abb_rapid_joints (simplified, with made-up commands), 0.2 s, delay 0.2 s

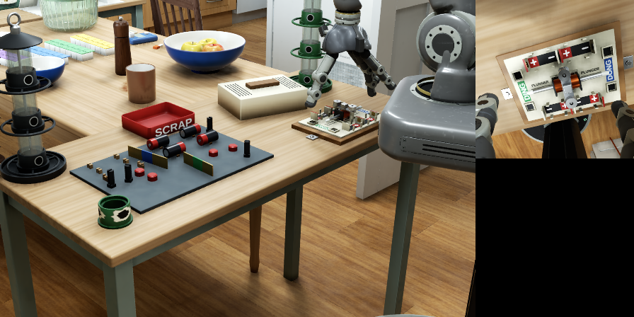R joints 18 20 -31 131 9 39 58, 330 -284 852, -1 0 -100, -67 -75 0, 152, tips 0 -90 177, 30 123 159, 0 90 178, -30 125 157. Torso joints 702. Base. Camera -20 1280 1403, 34 -84 -42, -93 -37 1
MoveAbsJ [18.0,20.2,-31.1,131.0,8.9,38.6,58.4], v10, fine, tool0;
g_MoveTo 152.3;
Set_thumb [0.0,-89.7,177.1];
Set_index [30.3,122.7,158.8];
Set_middle [0.0,89.8,178.4];
Set_ring [-30.3,125.0,156.7];
Set_torso [701.6];
Set_base [0.0,0.0,0.0];

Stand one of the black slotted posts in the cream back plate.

MoveAbsJ [15.9,18.7,-31.9,130.4,6.4,40.9,59.7], v80, fine, tool0;
g_MoveTo 135.4;
Set_thumb [0.0,-80.2,175.6];
Set_index [30.3,125.0,156.7];
Set_middle [0.0,76.9,178.1];
Set_ring [-30.3,124.6,157.2];
